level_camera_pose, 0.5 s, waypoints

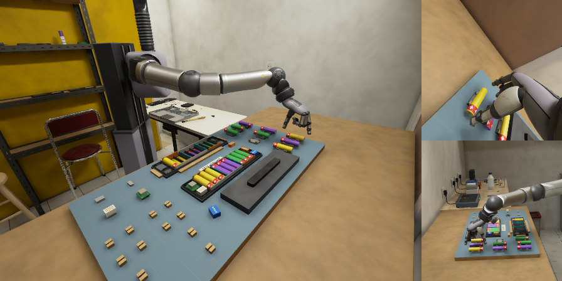R 302 283 650, 0 100 0, 73 0 -68, 53, tips 13 -5 105, 13 84 105, 5 37 62, -8 33 56. Base. Camera 350, -2 44 90, 100 4 0
R576571412500600500573500432053t500500500i500500500m500500500r500500500 B500500500

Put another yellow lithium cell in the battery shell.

R576576413500600500573500432054t499500500m500500499
